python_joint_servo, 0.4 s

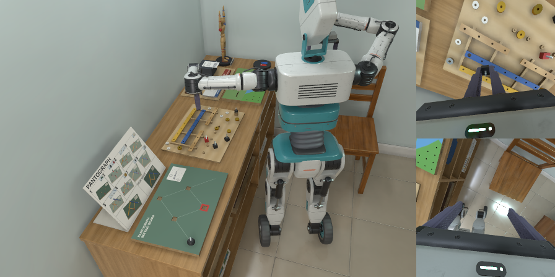R joints 109 38 -89 106 -72 98 -111, 417 -143 331, 0 0 -100, 0 -100 0, 128. L joints 54 90 -70 91 -90 73 -76, 357 570 114, 1 1 -100, -97 -23 -1, 21. Torso joints 397. Base. Camera -1348 415 1344, 75 5 -66, 0 -100 -8
right.servo_j([1.895, 0.655, -1.554, 1.842, -1.262, 1.706, -1.932])
right.gripper.move(0.128)
left.servo_j([0.944, 1.578, -1.226, 1.587, -1.578, 1.281, -1.324])
left.gripper.move(0.021)
torso.move(0.397)
base.move(0.000, 0.000, 0.000)

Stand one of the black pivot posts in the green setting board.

right.servo_j([1.899, 0.654, -1.552, 1.840, -1.259, 1.709, -1.931])
left.servo_j([0.876, 1.927, -1.401, 1.762, -1.418, 1.054, -1.256])
left.gripper.move(0.015)
torso.move(0.395)
